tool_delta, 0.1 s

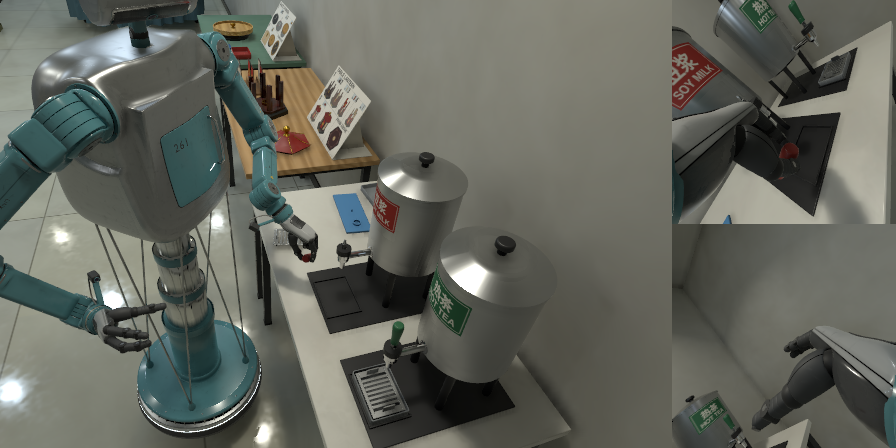R -320 750 574, 99 -13 10, 6 -32 -95, 96, tips 15 -12 123, 21 106 124, 4 106 125. L -16 893 941, 20 98 -7, -91 21 36, 11, tips 15 -27 124, 15 -61 126, 6 -45 63. Base. Camera 1036, 5 63 78, 100 -8 0

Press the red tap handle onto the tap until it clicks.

R500500500 L490486475503515488489t502482495i503517494m500500500 B500500500
